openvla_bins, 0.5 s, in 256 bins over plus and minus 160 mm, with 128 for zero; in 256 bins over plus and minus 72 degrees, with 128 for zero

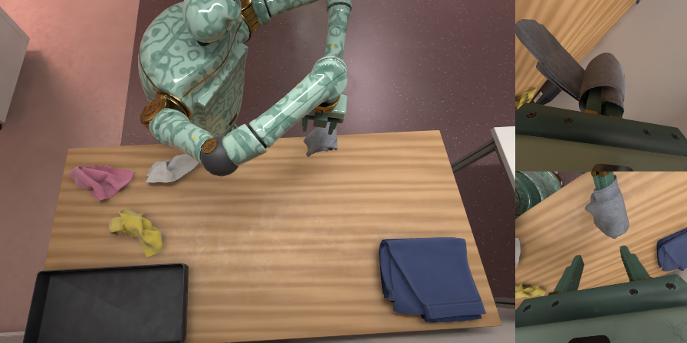R 168 -122 808, 9 37 92, 98 14 -15, 60. L 221 -124 940, -10 99 3, 55 8 -83, 3. Base. Camera 1108, 0 -36 -93

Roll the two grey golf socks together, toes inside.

128 128 128 128 128 128 140 123 131 130 135 97 128 0 128 128 128
